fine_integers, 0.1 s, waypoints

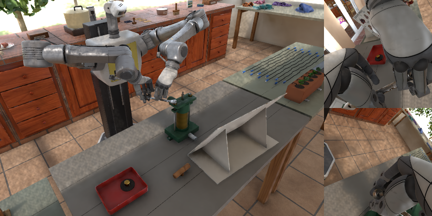R 530 -140 202, 16 7 -98, -44 90 0, 6, tips 17 39 134, 25 61 135, 7 61 135, -11 44 72. L 591 -104 220, -15 -13 -98, -49 87 -4, 9, tips 17 -33 122, 18 -69 124, 7 -47 80, -11 -43 71. Base. Camera 1269 -652 765, -63 53 -57, 65 76 -3
53033,-13962,20178,-6635,28960,528,559,1673,3938,13388,2518,6106,13540,695,6128,13519,-1098,4380,7152,59111,-10387,22043,7517,-28641,1262,904,1672,-3271,12234,1814,-6898,12384,694,-4692,8016,-1067,-4346,7096,0,0,0

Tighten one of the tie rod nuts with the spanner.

52803,-13706,20184,-6637,28998,623,541,1695,3926,13448,2599,6128,13518,720,6152,13574,-1096,4380,7162,59098,-10345,22054,7572,-28622,1455,948,1627,-3247,12231,1799,-6757,12372,690,-4704,8039,-1071,-4381,7018,-1,7,-1
